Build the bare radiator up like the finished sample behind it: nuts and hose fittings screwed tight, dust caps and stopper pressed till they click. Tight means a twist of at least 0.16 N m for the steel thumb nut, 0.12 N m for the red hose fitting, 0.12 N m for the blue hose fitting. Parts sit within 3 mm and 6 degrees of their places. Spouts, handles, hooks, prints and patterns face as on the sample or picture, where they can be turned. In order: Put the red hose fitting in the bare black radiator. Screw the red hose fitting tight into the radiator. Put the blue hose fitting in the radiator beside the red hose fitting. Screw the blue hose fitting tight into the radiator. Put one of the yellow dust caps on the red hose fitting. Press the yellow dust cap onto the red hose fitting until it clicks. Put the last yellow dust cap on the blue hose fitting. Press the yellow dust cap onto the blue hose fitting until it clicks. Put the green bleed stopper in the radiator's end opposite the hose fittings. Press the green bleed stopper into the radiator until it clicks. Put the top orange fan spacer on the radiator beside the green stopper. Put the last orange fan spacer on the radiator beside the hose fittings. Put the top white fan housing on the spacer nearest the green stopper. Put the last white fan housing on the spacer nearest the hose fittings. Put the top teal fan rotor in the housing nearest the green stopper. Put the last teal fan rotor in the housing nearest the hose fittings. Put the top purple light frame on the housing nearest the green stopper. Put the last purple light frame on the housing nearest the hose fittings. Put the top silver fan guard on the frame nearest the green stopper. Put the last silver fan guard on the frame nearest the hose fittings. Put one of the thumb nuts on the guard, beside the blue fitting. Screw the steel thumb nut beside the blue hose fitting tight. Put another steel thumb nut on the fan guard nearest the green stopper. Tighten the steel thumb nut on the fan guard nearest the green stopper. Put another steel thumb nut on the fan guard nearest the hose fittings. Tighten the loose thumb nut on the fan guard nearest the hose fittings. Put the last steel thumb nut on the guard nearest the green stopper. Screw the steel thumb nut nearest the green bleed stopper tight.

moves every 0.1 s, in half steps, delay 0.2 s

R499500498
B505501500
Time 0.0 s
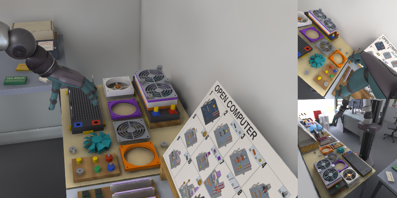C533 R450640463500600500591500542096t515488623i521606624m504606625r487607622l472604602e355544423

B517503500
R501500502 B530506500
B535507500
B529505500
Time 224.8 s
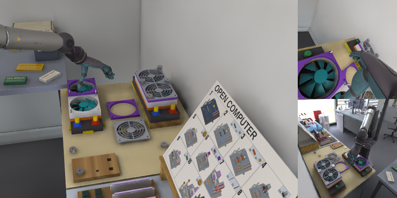C533 R451684566507599492572500569096t515475616i521617617m504619618r487619614l472616594e370601490

R565500472503454500500
R563502471501452502500
R565500472501452502500
R563502471503452500500
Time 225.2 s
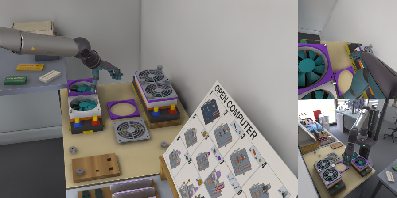C533 R462684562508600495552500585096t515475616i521617617m504619618r487619614l472616594e383602484

R560504473503454500500
R556510474503454500500
R547520479503454500500
R538528480503452500500
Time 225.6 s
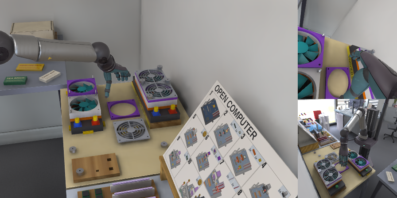C533 R472685558508600498528500596096t515475616i521617617m504619618r487619614l472616594e396606480

R527540486503452500500
R519548488503454500500e562548498
R509554493502458499500
R505552496502462499500
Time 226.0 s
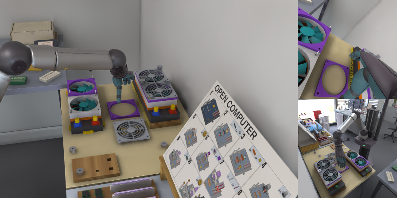C533 R479690556508600501501499600096t515475616i521617617m504619618r487619614l472616594e408613477

R500542497502470499500
R499530498502478499500
R499516498502486499500
hold
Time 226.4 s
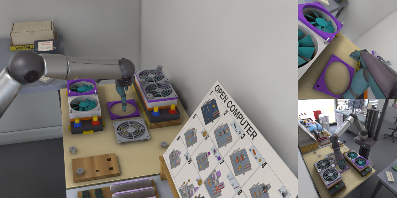C533 R480698555508600504480498598096t515475616i521617617m504619618r487619614l472616594e416620478

R499502498500498500500
hold
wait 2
R499506498
R498516497
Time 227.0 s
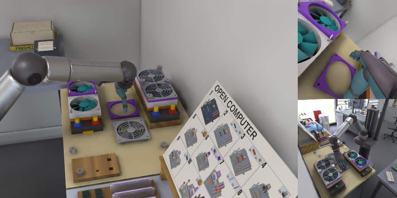C533 R479700555508600504476498597096t515475616i521617617m504619618r487619614l472616594e418622478

R498530497
R499540498
R499540498
R499534498
